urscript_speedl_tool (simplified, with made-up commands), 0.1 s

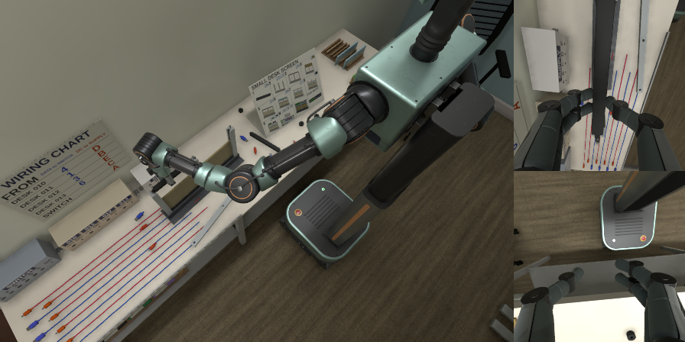R 548 1187 808, 1 100 -7, -75 -4 -66, 45, tips 0 -31 145, 12 30 146, -12 30 146. L -342 992 449, -6 100 1, 72 5 -69, 13, tips 0 15 145, 12 -15 147, -12 -15 146. Base. Camera 1271, 0 90 44, 100 0 0

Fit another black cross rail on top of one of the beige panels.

right: speedl(in_tool([0.000, 0.000, 0.000, 0.00, 0.00, 0.00]), a=5)
right: rq_move(164)
right: set_thumb([0.000, 0.000, 0.000])
right: set_index([0.000, 0.000, 0.000])
right: set_middle([0.000, 0.000, 0.000])
left: speedl(in_tool([0.005, 0.009, 0.036, 0.00, 0.00, 0.00]), a=5)
left: rq_move(255)
left: set_thumb([0.000, 0.000, 0.000])
left: set_index([0.000, 0.000, 0.000])
left: set_middle([0.000, 0.000, 0.000])
set_base([0.000, 0.000, 0.00])
